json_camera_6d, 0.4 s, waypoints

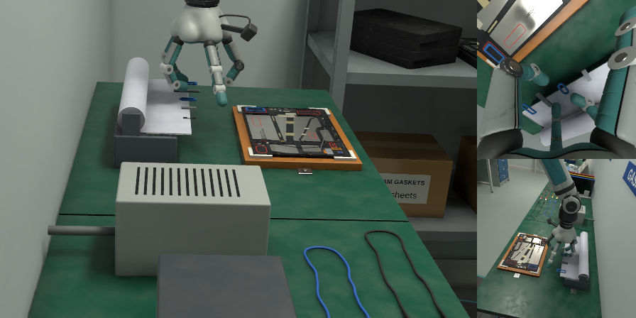R -71 -125 1406, -6 93 37, -100 -3 -8, 48, tips 0 -32 132, 113 -36 129, 19 26 133, -19 26 132, -113 -36 129. Base. Camera 488, 6 -93 -37
{"arm": {"position": [-0.071, -0.125, 1.406], "rotation": [0.064, 0.374, -0.925, -0.996, -0.034, -0.083], "gripper": 0.048, "thumb": [0.000, -0.032, 0.132], "index": [0.113, -0.036, 0.129], "middle": [0.019, 0.026, 0.133], "ring": [-0.019, 0.026, 0.132], "little": [-0.113, -0.036, 0.129]}, "base": [0.000, 0.000, 0.000]}

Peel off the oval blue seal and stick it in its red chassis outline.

{"arm": {"position": [-0.074, -0.104, 1.410], "rotation": [0.073, 0.375, -0.924, -0.995, -0.029, -0.090], "gripper": 0.037, "thumb": [0.000, -0.027, 0.132], "index": [0.113, -0.036, 0.129], "middle": [0.015, 0.022, 0.133], "ring": [-0.016, 0.023, 0.132], "little": [-0.112, -0.036, 0.129]}, "base": [0.000, 0.000, 0.000]}
